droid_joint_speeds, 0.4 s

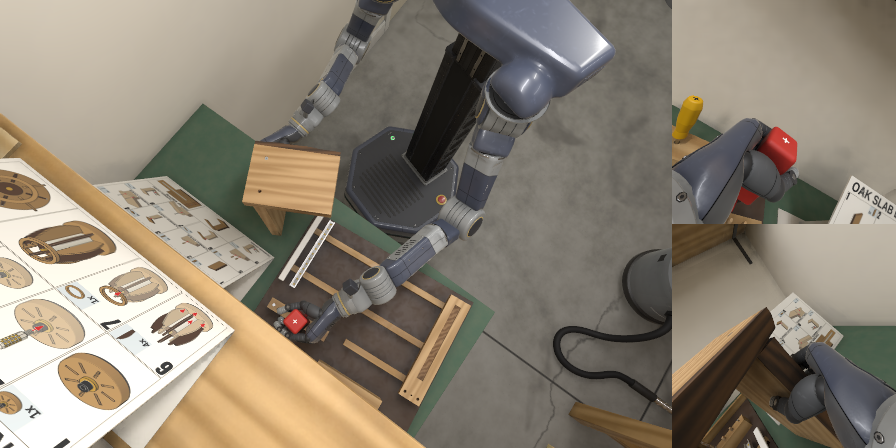R joints 41 15 -72 109 -21 -44 112, 552 -26 1067, 61 72 -32, 77 -64 1, 22, tips 16 25 125, 21 62 125, 4 62 125, -12 61 122, -28 59 109. L joints 39 39 -35 71 51 -26 51, 724 284 1087, 69 -69 -24, -71 -70 -4, 9, tips 20 -29 122, 20 -59 123, 4 -46 122, -13 -52 121, -27 -70 109. Torso joints 657. Base. Camera 632 376 2103, -14 -20 -97, -82 57 0

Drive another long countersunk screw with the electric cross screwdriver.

[0.00, 0.00, 0.00, 0.00, 0.00, 0.00, 0.00, 0.93, 0.000, 0.000, 0.000, 0.000, 0.000, 0.000, 0.000, 0.000, 0.000, 0.000, 0.000, 0.000, 0.000, 0.000, 0.000, 0.01, 0.00, -0.01, 0.00, 0.02, -0.01, -0.02, 1.00, 0.000, 0.000, 0.000, 0.000, 0.000, 0.000, 0.000, 0.000, 0.000, 0.000, 0.000, 0.000, 0.000, 0.000, 0.000, 0.000, 0.000, 0.000, 0.000]
